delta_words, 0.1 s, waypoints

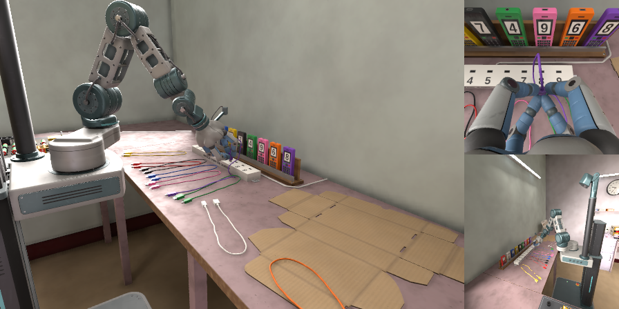R -14 333 1062, 52 78 35, -6 45 -89, 7, tips 0 -18 155, 21 0 156, 0 8 151, -9 0 151. Base. Camera 416, 0 30 95, 100 -1 0

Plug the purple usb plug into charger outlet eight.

R right 6 down 2 away 4 tipaway 1 tipright 2 close 7t500520489i465501476m500479484r521500484
